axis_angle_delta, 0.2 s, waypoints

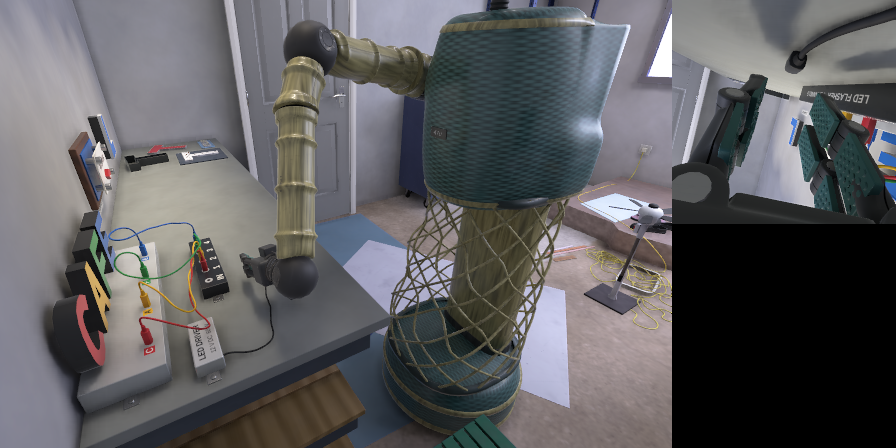R 747 -5 54, 15 -93 -34, 99 16 0, 40. Base. Camera 865 716 516, -38 -80 -46, -90 44 -2

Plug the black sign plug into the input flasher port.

position: -0.1 -0.2 -0.6; rotation: 0.64 0.72 0.26 0.6; gripper: 2.4
base: 0.0 0.0 0.0
